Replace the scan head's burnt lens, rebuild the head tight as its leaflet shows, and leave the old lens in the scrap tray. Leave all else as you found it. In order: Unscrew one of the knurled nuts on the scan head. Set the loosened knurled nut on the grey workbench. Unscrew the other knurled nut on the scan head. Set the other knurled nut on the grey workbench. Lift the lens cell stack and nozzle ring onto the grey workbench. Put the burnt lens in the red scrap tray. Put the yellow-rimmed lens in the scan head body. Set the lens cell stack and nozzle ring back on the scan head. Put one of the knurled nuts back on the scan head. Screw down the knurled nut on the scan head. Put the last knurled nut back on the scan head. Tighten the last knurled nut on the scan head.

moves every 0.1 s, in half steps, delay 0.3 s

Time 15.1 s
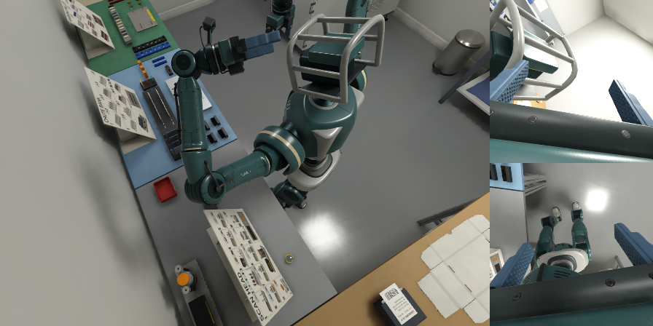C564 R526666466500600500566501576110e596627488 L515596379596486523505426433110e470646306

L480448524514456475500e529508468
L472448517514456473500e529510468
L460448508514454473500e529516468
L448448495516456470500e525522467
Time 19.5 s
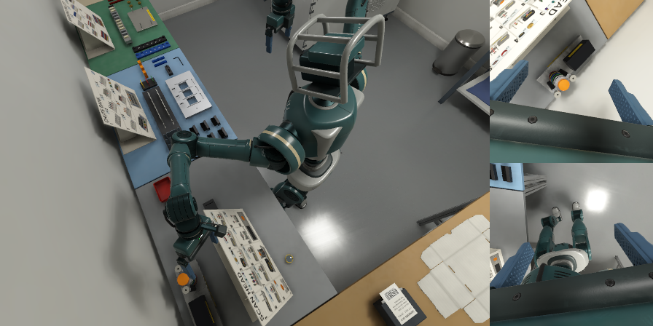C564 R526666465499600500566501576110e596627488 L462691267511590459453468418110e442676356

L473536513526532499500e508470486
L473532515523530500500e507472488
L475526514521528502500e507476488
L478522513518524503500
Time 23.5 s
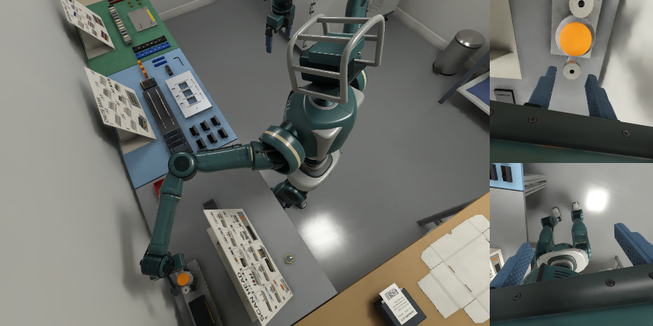C564 R526666465500600500566501576110e596627488 L427743263500600500406500465040e444674335

hold
hold
L500500500500500500475
hold
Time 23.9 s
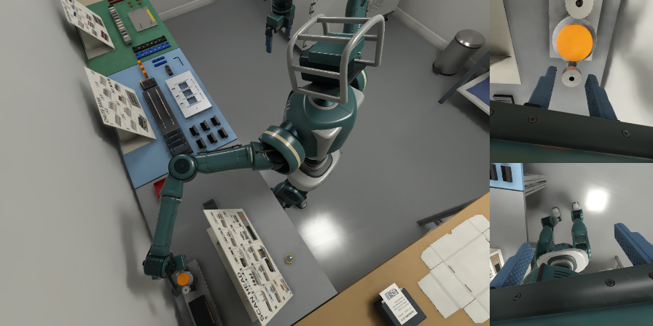C564 R526666465500600500566501576110e596627488 L427747263500600500405500468040e444676334

hold
hold
hold
hold
hold
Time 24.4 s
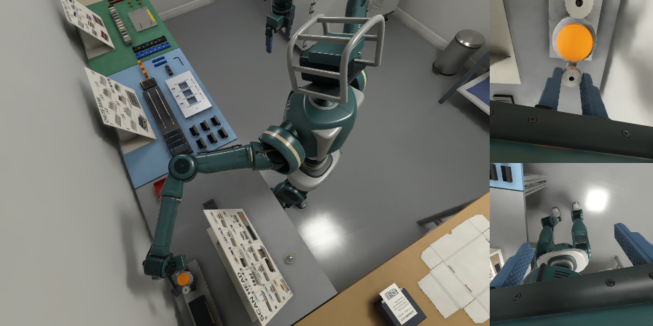C564 R526666465500600500566501576110e596627488 L427747263500600500405500468025e444676334

hold
L500500500500450500500
L500500500500400500500
L500500500500382500500
L500500500501382498500
L500500500501380498500
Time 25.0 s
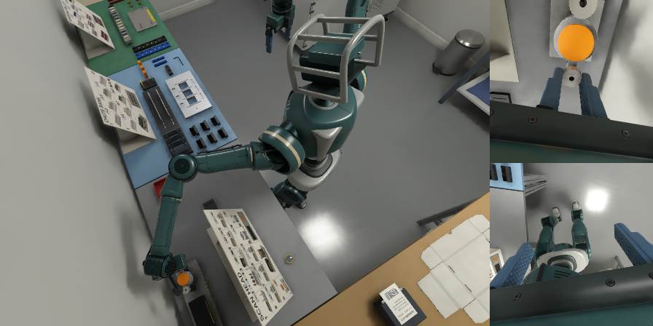C564 R526666466500600500566501576110e596627488 L427747263500600500411500454024e444676334

L500500500501382498500
L502500501500382500500
L502500501500380500500e498516506
L501498503501380498500
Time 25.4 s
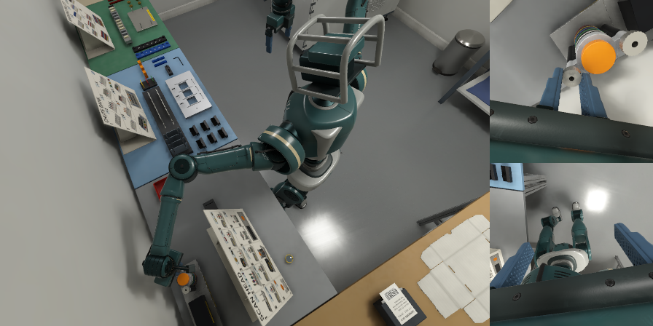C564 R526666465500600500566501576110e596627488 L427747262500600500480500402024e443678334

L501498503501382498500
L501498503500382500500
L501498503500382500500
L499498504502380501500
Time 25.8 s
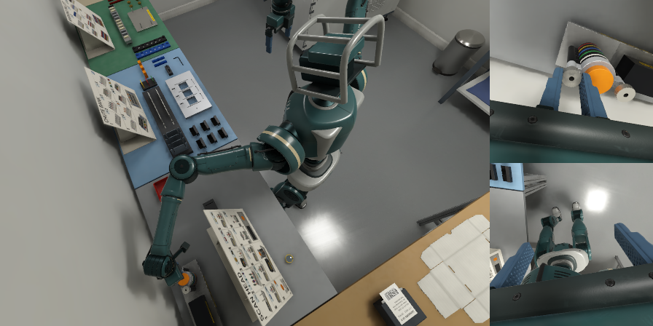C564 R526666465500600500566501576110e596627488 L427747262500600500564500423024e443681335

L499498504502380501500
L499498504502382501500
L499498504500382500500
L497498503500380500500
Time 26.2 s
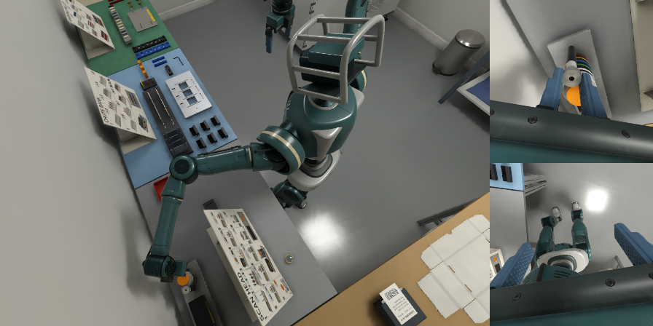C564 R526666465500600500566501576110e596627488 L427747262500600500600500502024e443682335

L497498503502382501500
L497498503502382501500
L497498503502380501500
L495498502500380500500e499510502
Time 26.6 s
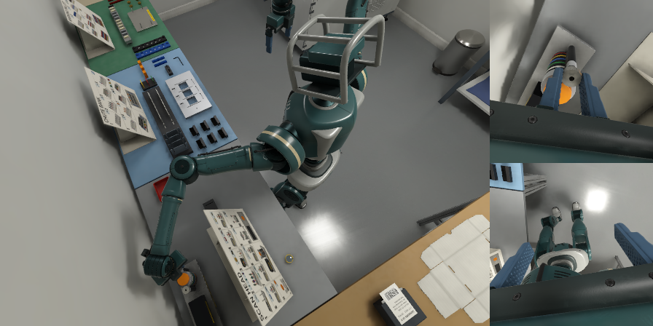C564 R526666465500600500566501576110e596627488 L427747262500600499561500579024e443683335

L496498500500382500500
L496498500499382502500
L496498500499390502500
L496498499499430502500
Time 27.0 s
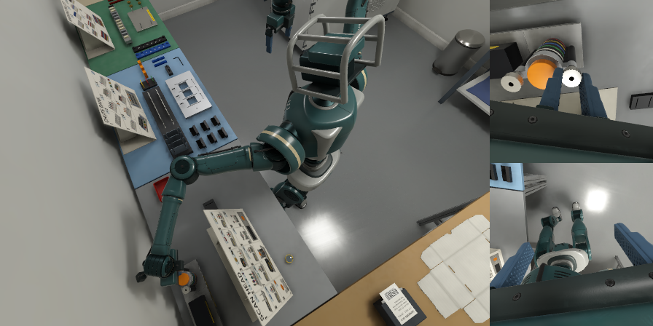C564 R526666465499600500566501576110e596627488 L427747263501600500476500597024e443684336

hold
hold
hold
L496498499499550502510
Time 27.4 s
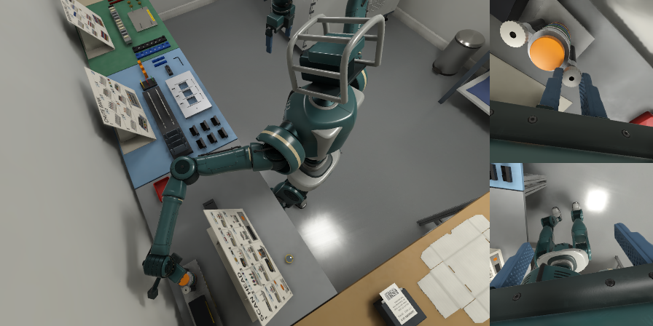C564 R526666465499600500566501576110e596627488 L427747263500600500417500555024e443684336

L496498499499600502500
L496498499499620502500
L500500500500620500500
L502500501500618500500e500500500
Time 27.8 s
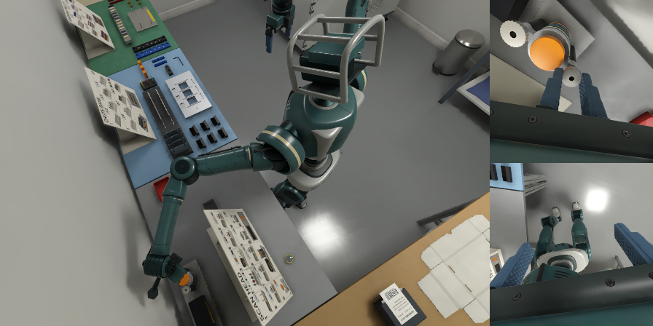C564 R526666466500600500566501576110e596627488 L427747263500600500424500565024e443684336

L500500500500618500500
L500500500500618500500
L500500500500620500500
L500502500500620500500
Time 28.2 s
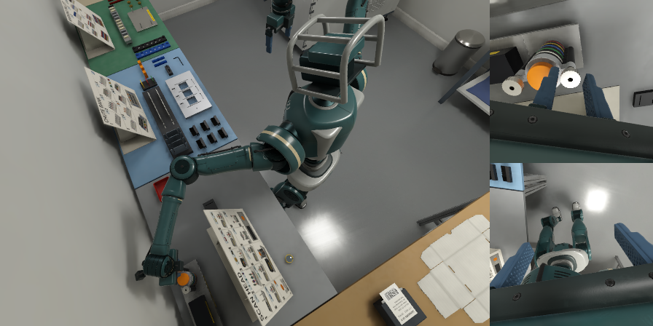C564 R526666466500600500566501575110e596628488 L427747263500600500504500600034e443683335

L500500500499618502500e499500502
L500500500499618502500
L500500500500618500500
L500500500500620500500
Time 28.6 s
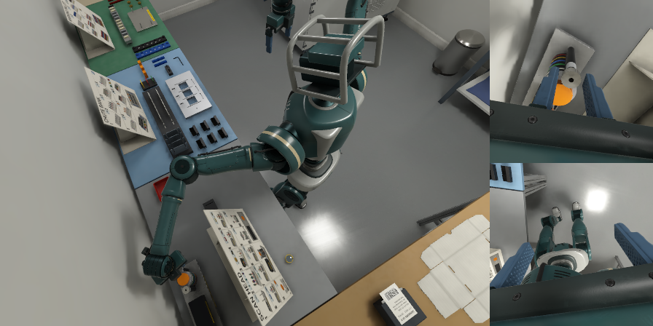C564 R526666465499600500566501576110e596628488 L427747263500600500580500559034e443682335

L500500500500620500500
L500502500500618500500
L500500500500618500500
L500500500500618500500
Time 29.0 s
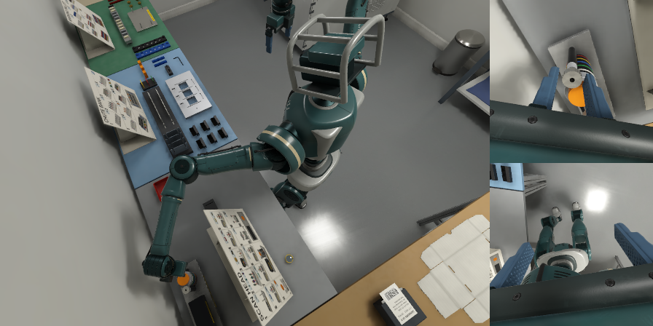C564 R526666465500600500566501576110e596627488 L427747263500600500597500474034e443681335

L500500500499620502500e500496500
L500500500499620502500
L500500500500618500500
L499500502500618500500
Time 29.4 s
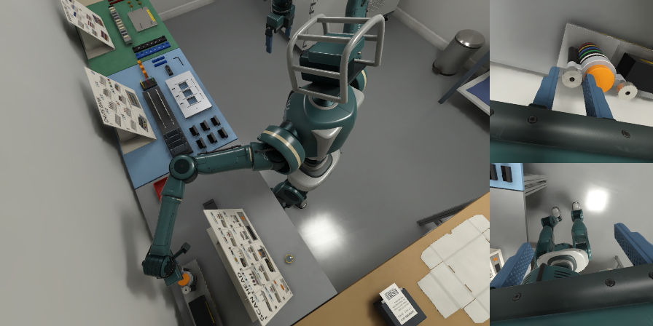C564 R526666465500600500566501576110e596627488 L427747263500600500541500409034e443679335

L500502500500620500500
L500502500500620500500
L500500500500602500485e501496498
L500498500500518500500
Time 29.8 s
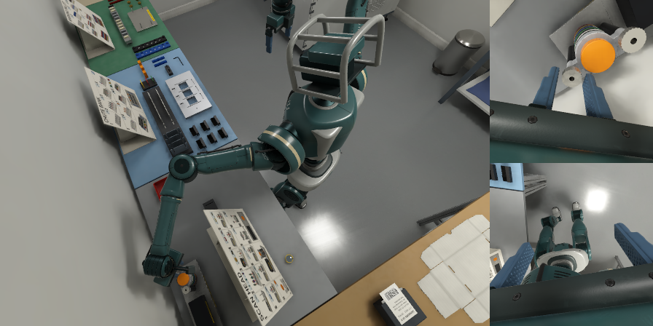C564 R526666466500600500566501576110e596627488 L427747263500600500454500411034e443678335

L500498500500430500500
L500498500500390500500
L500498500500382500500
L500498500500380500500
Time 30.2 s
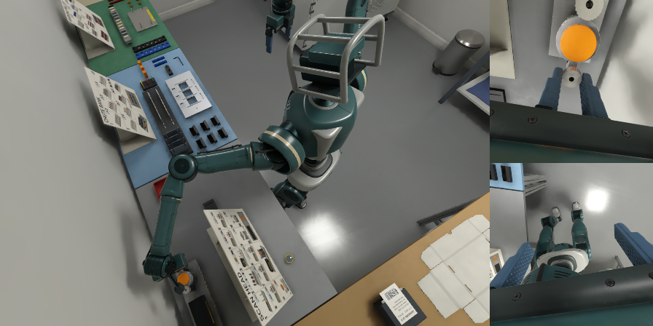C564 R526666465500600500566501576110e596627488 L427747263500600500413500451025e444677334

L502498501501380498500
L502498501501382498500
L501498503500382500500
L501498503500380500500
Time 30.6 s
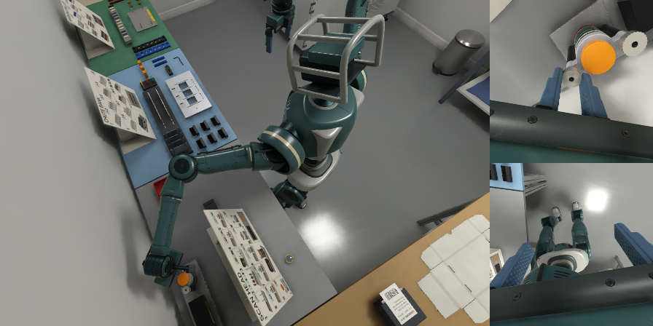C564 R526666465500600500566501576110e596627488 L427747262500600500480500402024e443678335

L501498503500380500500e497516501
L501498503500382500500
L501498503502382501500
L501498503502380501500
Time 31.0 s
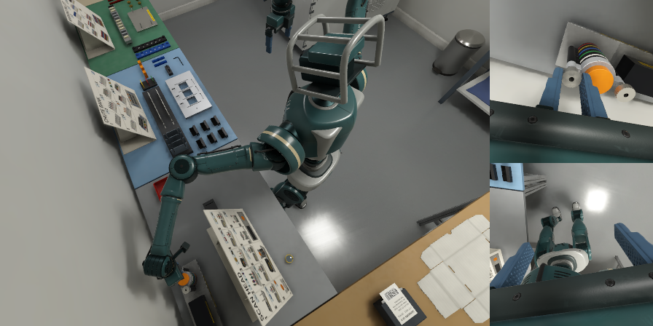C564 R526666465500600500566501576110e596627488 L427747262500600500564500423024e443680335

L500498504502380501500
L500498504500382500500
L499498504500382500500
L499498504502382501500
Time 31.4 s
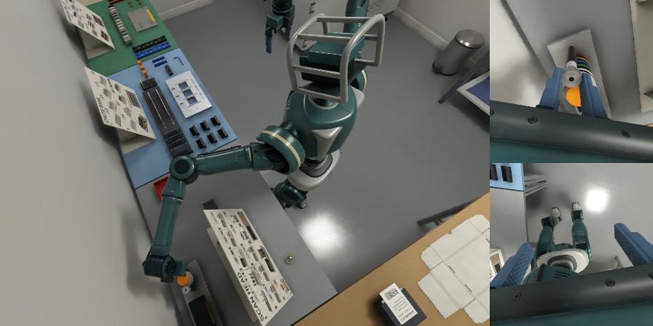C564 R526666465500600500566501576110e596627489 L427747262500600500600500502024e443682335

L499498504502382501500
L499498504502380501500
L499498502502380501500e500508500
L499498502502382501500
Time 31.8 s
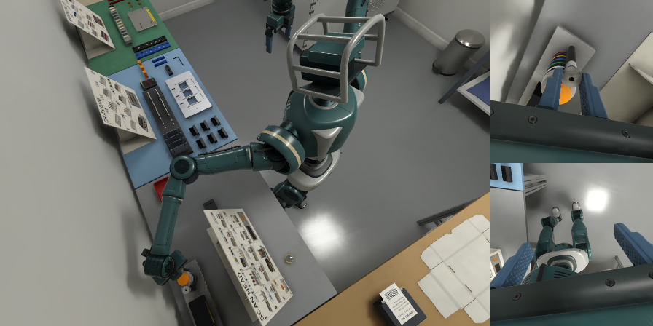C564 R526666465500600500566501576110e596627489 L427747262500600499561500579024e443683336

L499498502500382500500
L499498502500380500500
L499498502502388501500
L499498502502432501500
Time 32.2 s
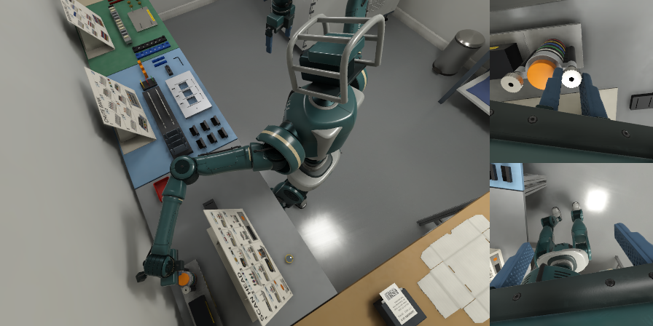C564 R526666465500600500566501575110e596627488 L427747262500600500476500597024e443684336

L500498500500476500500
hold
hold
hold
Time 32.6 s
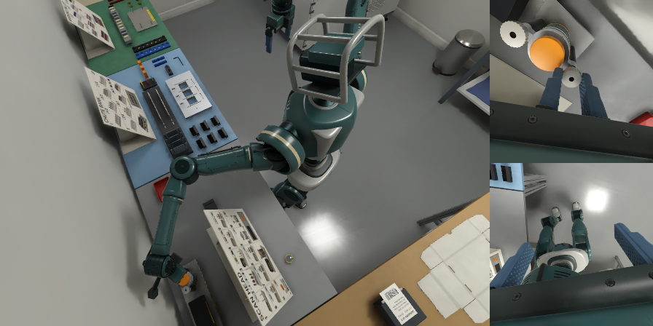C564 R526666465500600500566501576110e596627488 L427747263500600500417500556024e443684336

hold
hold
L500496500
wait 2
L500496500500550500510
L500496500500600500500
L500496500500618500500e500500500
L500500500500618500500
L500502500500618500500
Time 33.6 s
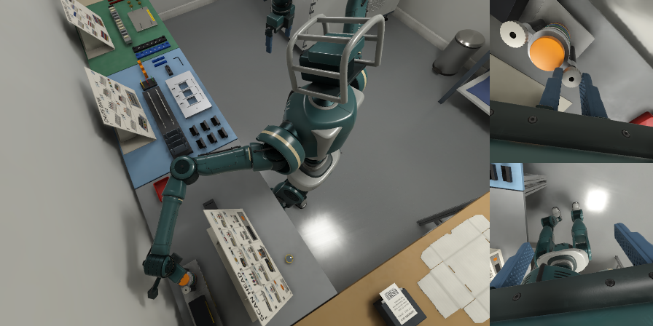C564 R526666465500600500566501576110e596627488 L427747263500600500425500566026e443684336

L500502500500618500500
L500500500500620500500
L500500500500620500500
L500500500500618500500e500498500
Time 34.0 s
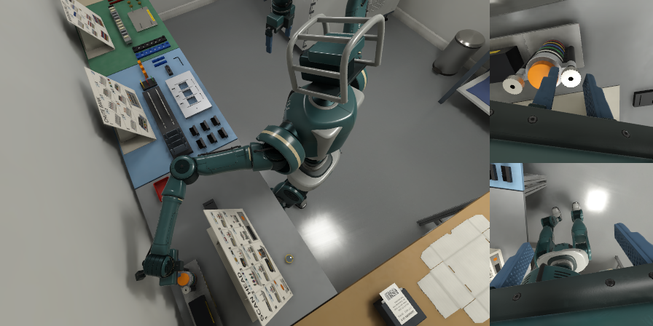C564 R526666465500600500566501576110e596627488 L427747263500600500503500600034e443683336

L500500500500618500500
L500500500500618500500
L500500500500618500500
L500500500500620500500
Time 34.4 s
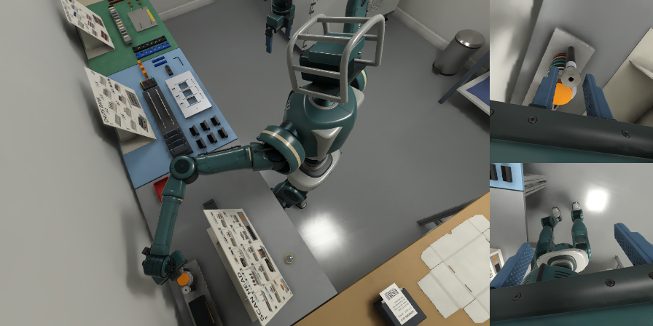C564 R526666466500600500566501576110e596627488 L427747263500600500580500559034e443682335

L500502500500620500500e500498500
L500502500500618500500
L499500502500618500500
L499500502502618501500
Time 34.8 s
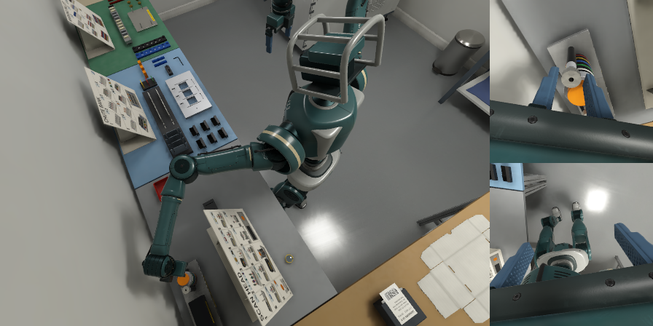C564 R526666466500600500566501576110e596627488 L427747263500600500597500474034e443681335

L500500500502620501500
L501500498499618502500e500498500
L498500499499618502500
L499500502500620500500
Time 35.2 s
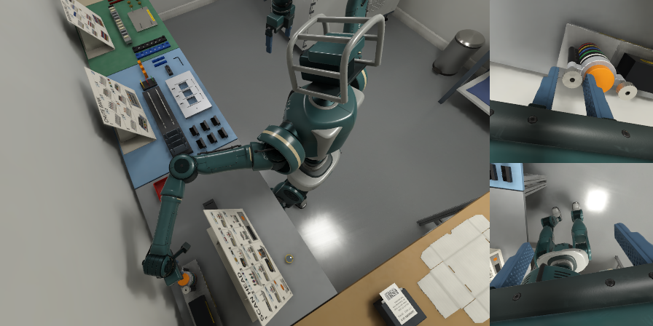C564 R526666466500600500566501576110e596627488 L427747263500600500540500408034e443680335

L500500500500620500500
L500500500500618500500
L500500500500602500485
L500500500500520500500
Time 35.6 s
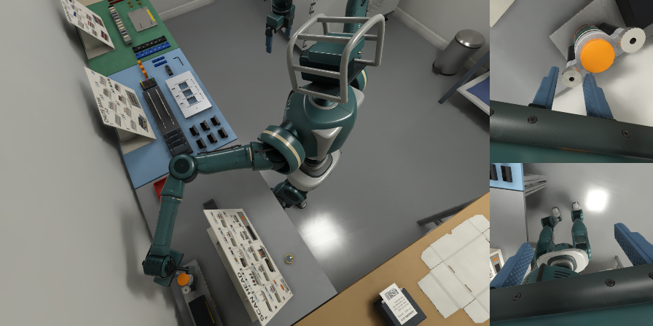C564 R526666466500600500566501576110e596627488 L427747263500600500453500412034e443678335

L500500500500430500500
L500500500500388500500
L500500500500380500500
L500500500501380498494
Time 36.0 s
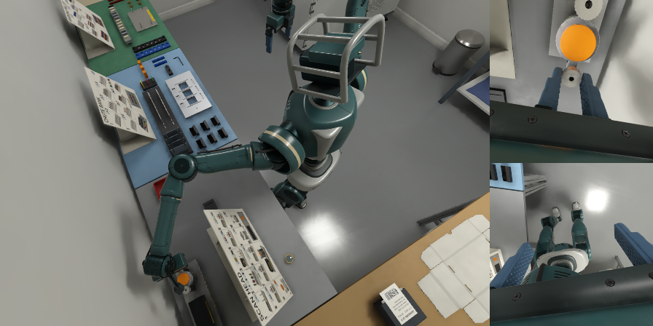C564 R526666466500600500566501576110e596627488 L427747263500600500412500452025e444676334

L502500501501382498500
L502500501500382500500e498516506
L502500501500380500500
L501500503500382500500
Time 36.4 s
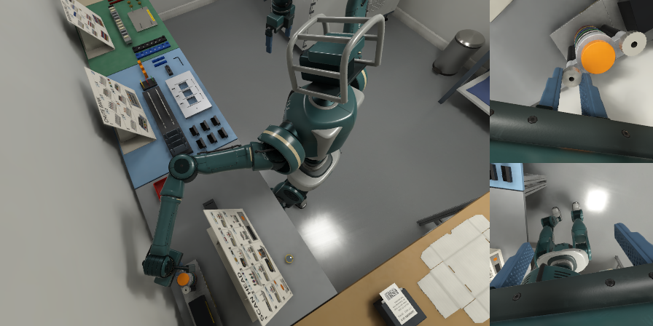C564 R526666465500600500566501576110e596627488 L427747262500600500480500402024e443678335

L501500503500382500500
L501500503501380498500
L501500503503380499500
L501500503502382501500
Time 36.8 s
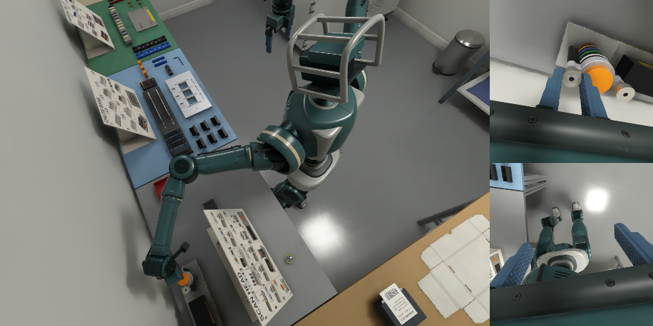C564 R526666465500600500566501576110e596627488 L427747262500600500564500423024e443681335

L501500503500382500500
L500500504500382500500
L500500504502382501500
L499500504502380501500e499512502
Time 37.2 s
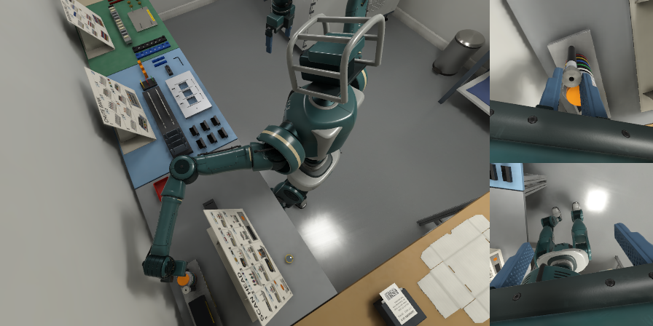C564 R526666465500600500566501576110e596627488 L427747262500600500600500502024e443682335

L499500504502380501500
L499500502502382501500
L499500502502382501500
L499500502503380499500
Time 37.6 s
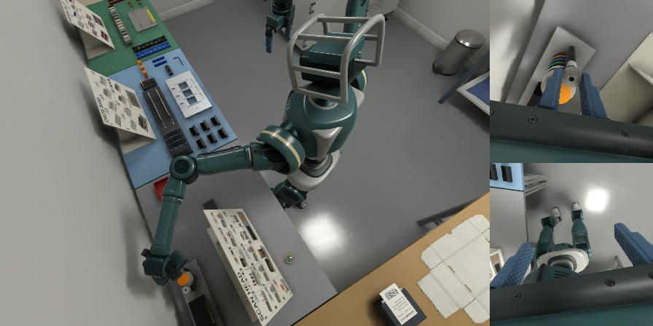C564 R526666465500600500566501576110e596627488 L427747262500600500561500579024e443683336

L499502502503380499500
L499502502500382500500
L499502502500390500500
L499502502500432500500
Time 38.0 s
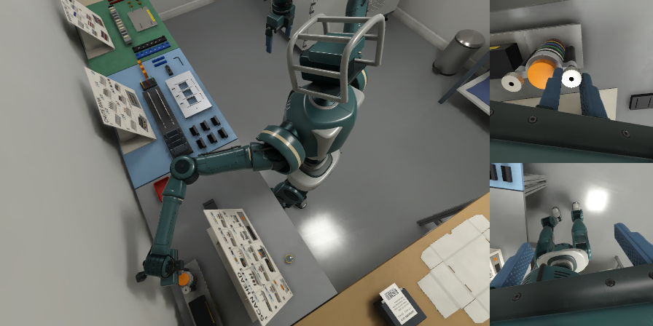C564 R526666465499600500566501576110e596627488 L427747262500600500476500597024e443684336

L500502500500476500500
hold
hold
L500502500500550500510
